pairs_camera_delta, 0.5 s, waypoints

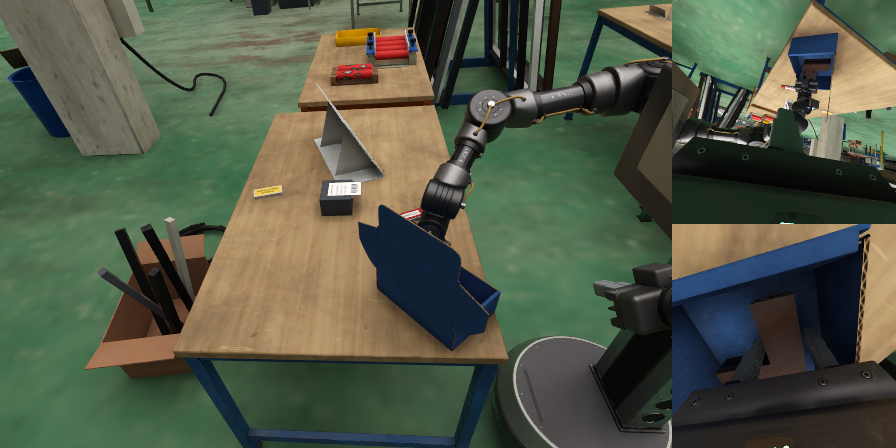R 257 154 1065, 8 75 65, 78 -45 42, 56. L 403 97 567, -4 1 100, -97 23 -4, 0. Base. Camera 1633, -9 -75 -65

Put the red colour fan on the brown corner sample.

R: position x=-3 y=-30 z=-26 rotation rx=-0.1 ry=+0.1 rz=+0.0 grip=-1 | L: position x=+0 y=+0 z=+1 rotation rx=-0.1 ry=+0.1 rz=-0.2 | base forward=+0 left=+0 turn_left=+0.0
